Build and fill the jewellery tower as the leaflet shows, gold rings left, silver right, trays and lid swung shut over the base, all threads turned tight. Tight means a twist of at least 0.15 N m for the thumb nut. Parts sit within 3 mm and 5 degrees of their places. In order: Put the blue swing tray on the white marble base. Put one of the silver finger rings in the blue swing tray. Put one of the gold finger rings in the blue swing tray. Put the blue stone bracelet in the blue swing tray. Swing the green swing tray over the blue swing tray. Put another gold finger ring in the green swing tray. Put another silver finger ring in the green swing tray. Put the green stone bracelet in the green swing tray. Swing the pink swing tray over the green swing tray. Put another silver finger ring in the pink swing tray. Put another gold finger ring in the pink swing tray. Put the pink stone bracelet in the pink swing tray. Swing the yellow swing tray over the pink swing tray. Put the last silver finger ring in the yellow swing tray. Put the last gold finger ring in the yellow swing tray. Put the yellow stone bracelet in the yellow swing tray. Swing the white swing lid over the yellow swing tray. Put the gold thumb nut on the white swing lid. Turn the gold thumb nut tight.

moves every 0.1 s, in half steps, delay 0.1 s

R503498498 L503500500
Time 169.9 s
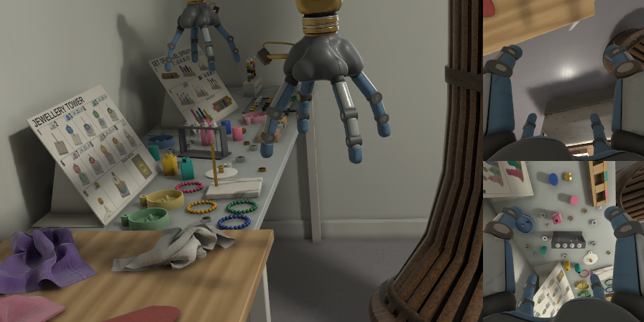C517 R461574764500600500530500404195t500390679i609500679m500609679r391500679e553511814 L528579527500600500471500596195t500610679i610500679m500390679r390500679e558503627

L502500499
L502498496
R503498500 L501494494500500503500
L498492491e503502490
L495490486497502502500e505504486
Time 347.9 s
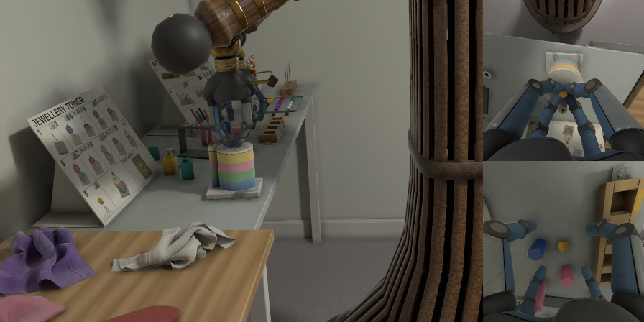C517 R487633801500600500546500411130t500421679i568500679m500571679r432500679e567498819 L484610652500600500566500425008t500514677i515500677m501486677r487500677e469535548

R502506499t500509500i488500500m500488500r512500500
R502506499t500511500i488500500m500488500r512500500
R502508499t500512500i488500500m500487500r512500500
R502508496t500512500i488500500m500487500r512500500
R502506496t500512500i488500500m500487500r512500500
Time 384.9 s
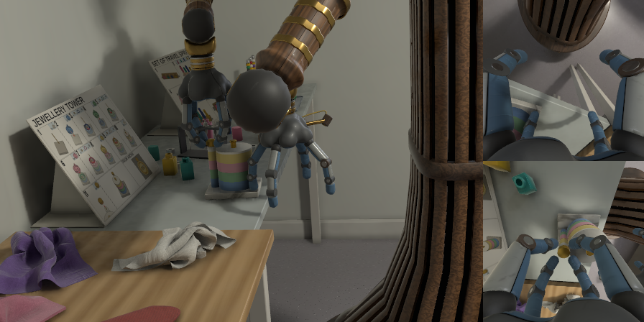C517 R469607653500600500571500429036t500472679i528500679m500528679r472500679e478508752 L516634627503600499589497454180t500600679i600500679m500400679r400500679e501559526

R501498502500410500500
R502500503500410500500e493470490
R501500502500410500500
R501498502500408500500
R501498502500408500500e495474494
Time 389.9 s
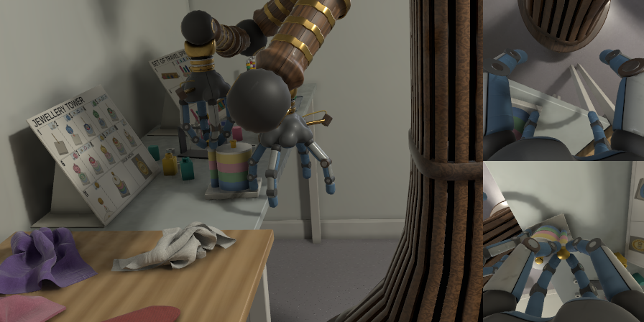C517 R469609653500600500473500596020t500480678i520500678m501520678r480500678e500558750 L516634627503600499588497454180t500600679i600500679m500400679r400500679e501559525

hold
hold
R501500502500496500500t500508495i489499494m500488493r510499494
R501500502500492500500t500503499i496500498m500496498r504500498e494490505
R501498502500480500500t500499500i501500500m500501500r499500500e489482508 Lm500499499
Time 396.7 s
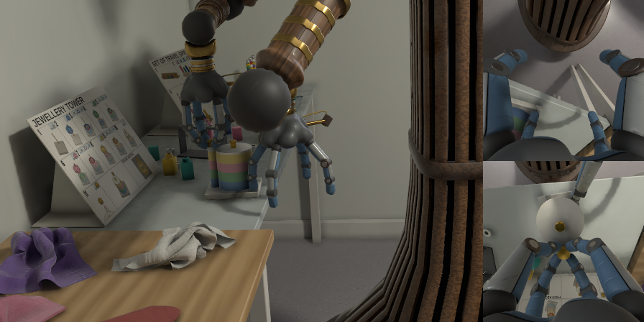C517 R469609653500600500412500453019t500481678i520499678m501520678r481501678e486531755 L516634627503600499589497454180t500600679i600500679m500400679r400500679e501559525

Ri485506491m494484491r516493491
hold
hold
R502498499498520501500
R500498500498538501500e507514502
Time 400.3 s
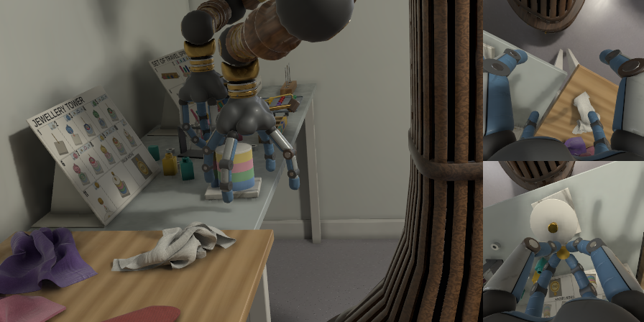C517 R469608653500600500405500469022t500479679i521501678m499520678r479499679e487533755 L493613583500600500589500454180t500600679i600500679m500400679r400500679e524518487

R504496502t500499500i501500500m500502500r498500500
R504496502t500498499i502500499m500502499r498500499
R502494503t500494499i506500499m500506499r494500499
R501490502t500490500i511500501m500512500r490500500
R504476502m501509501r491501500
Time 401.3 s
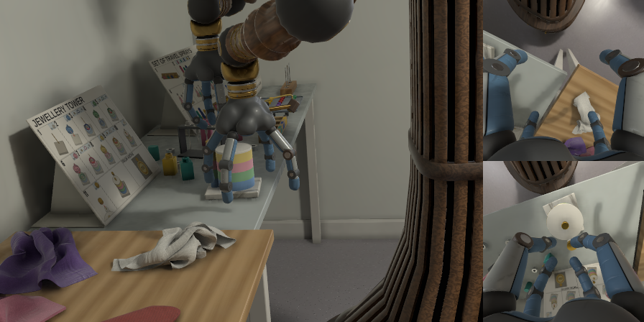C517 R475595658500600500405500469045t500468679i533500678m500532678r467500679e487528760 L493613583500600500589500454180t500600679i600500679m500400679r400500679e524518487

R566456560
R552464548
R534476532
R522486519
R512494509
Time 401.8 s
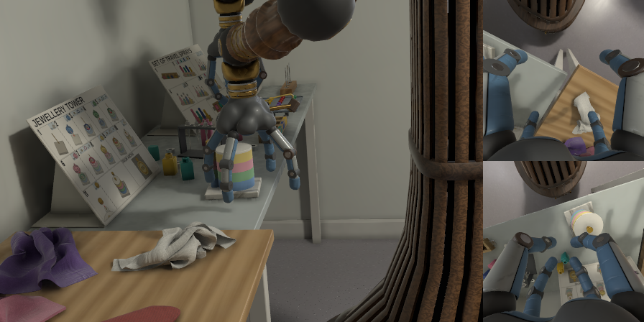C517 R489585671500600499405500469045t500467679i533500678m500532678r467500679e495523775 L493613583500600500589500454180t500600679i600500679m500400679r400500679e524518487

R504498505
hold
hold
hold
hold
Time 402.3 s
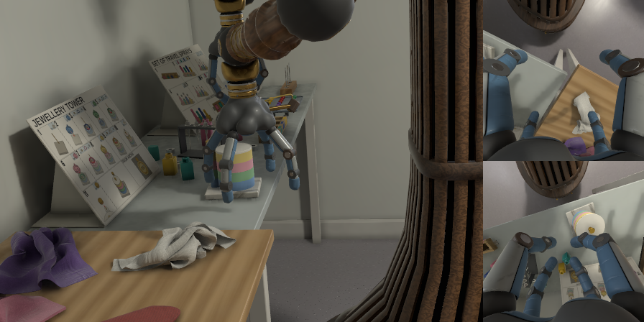C517 R489585671500600500405500469045t500467679i533500678m500532678r467500679e496523775 L493613583500600500589500454180t500600679i600500679m500400679r400500679e524518487

R504500502
R504502502
hold
R501500502
hold
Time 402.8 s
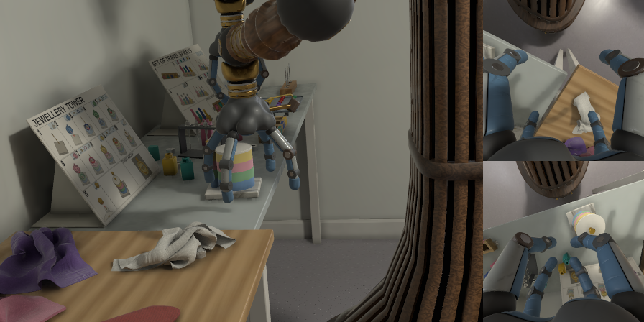C517 R489586672500600500405500469045t500467679i533500678m500532678r467500679e496524775 L493613583500600500589500454180t500600679i600500679m500400679r400500679e524518487

hold
hold
hold
hold
hold
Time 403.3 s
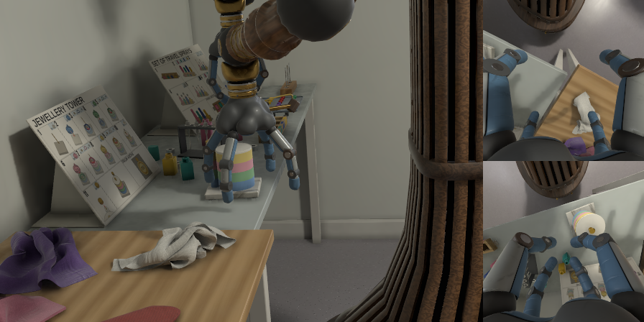C517 R489586671500600500405500469045t500467679i533500678m500532678r467500679e496524775 L493613583500600500589500454180t500600679i600500679m500400679r400500679e524518487

hold
hold
hold
hold
hold
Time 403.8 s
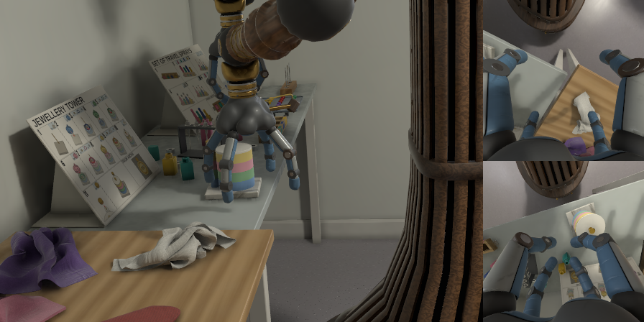C517 R489586671500600500405500469045t500467679i533500678m500532678r467500679e496524775 L493613583500600500589500454180t500600679i600500679m500400679r400500679e524518487

hold
hold
hold
hold
hold
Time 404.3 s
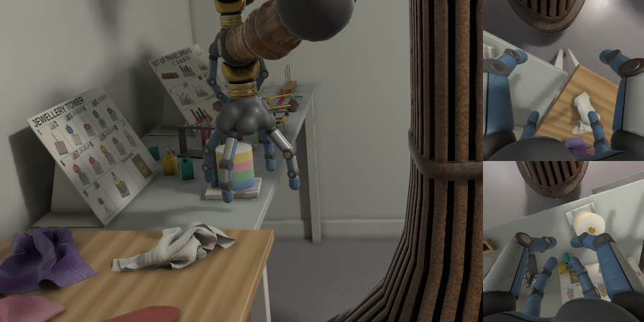C517 R489586672500600500405500469045t500467679i533500678m500532678r467500679e496524775 L493613583500600500589500454180t500600679i600500679m500400679r400500679e524518487

hold
hold
hold
hold
hold
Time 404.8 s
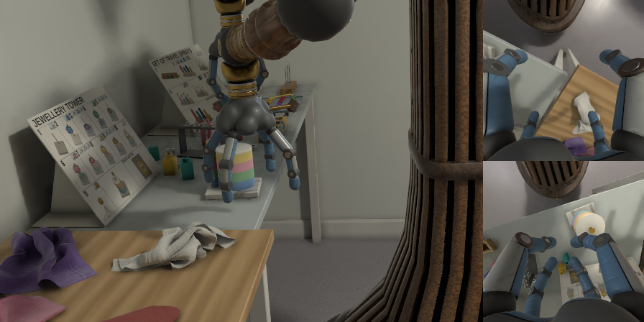C517 R489586672500600500405500469045t500467679i533500678m500532678r467500679e496524775 L493613583500600500589500454180t500600679i600500679m500400679r400500679e524518487

hold
hold
hold
hold
hold
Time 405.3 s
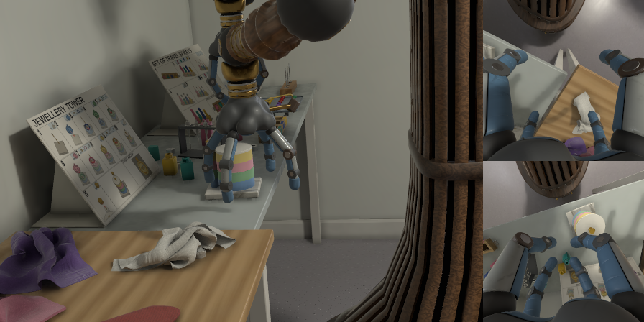C517 R489586671500600500405500469045t500467679i533500678m500532678r467500679e496524775 L493613583500600500589500454180t500600679i600500679m500400679r400500679e524518487

hold
hold
hold
hold
hold
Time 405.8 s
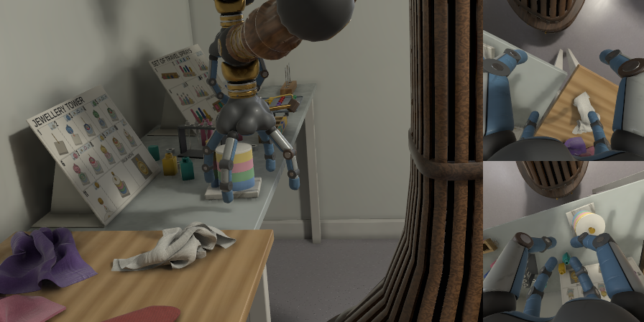C517 R489586672500600500405500469045t500467679i533500678m500532678r467500679e496524775 L493613583500600500589500454180t500600679i600500679m500400679r400500679e524518487

hold
hold
hold
hold
hold
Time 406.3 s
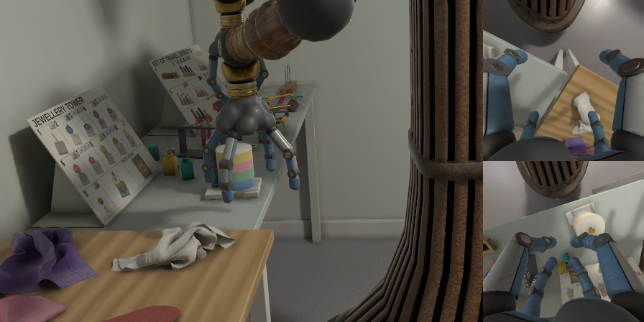C517 R489586672500600500405500469045t500467679i533500678m500532678r467500679e496524775 L493613583500600500589500454180t500600679i600500679m500400679r400500679e524518487

hold
hold
hold
hold
hold
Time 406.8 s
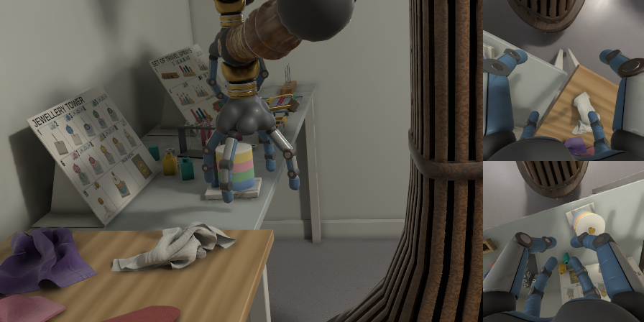C517 R489586671500600500405500469045t500467679i533500678m500532678r467500679e496524775 L493613583500600500589500454180t500600679i600500679m500400679r400500679e524518487

hold
hold
hold
hold
hold
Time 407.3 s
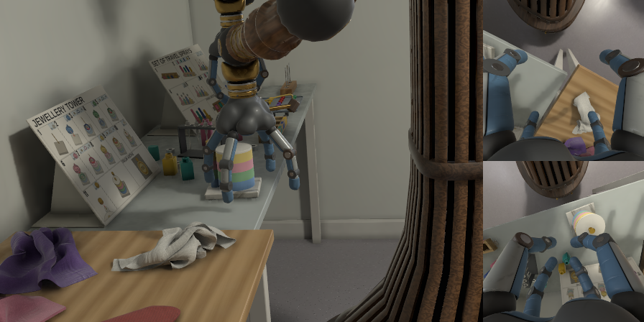C517 R489586672500600500405500469045t500467679i533500678m500532678r467500679e496524775 L493613583500600500589500454180t500600679i600500679m500400679r400500679e524518487

hold
hold
hold
hold
hold
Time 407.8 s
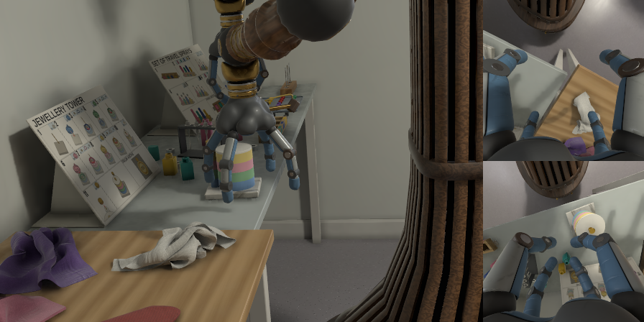C517 R489586672500600500405500469045t500467679i533500678m500532678r467500679e496524775 L493613583500600500589500454180t500600679i600500679m500400679r400500679e524518487

hold
hold
hold
hold
hold
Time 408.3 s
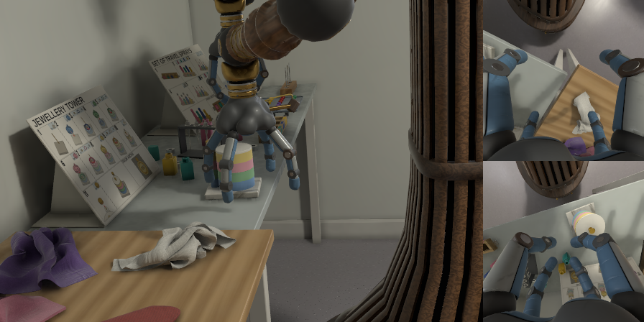C517 R489586672500600500405500469045t500467679i533500678m500532678r467500679e496524775 L493613583500600500589500454180t500600679i600500679m500400679r400500679e524518487

hold
hold
hold
hold
hold
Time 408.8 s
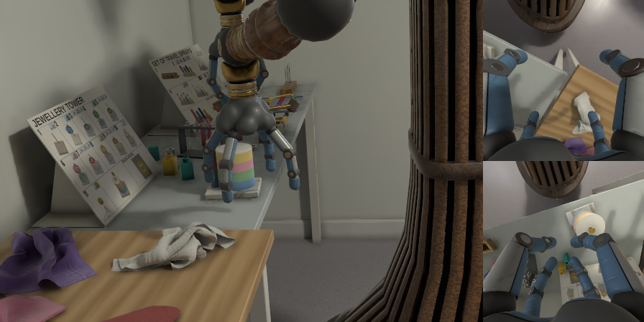C517 R489586672500600500405500469045t500467679i533500678m500532678r467500679e496524775 L493613583500600500589500454180t500600679i600500679m500400679r400500679e524518487

done
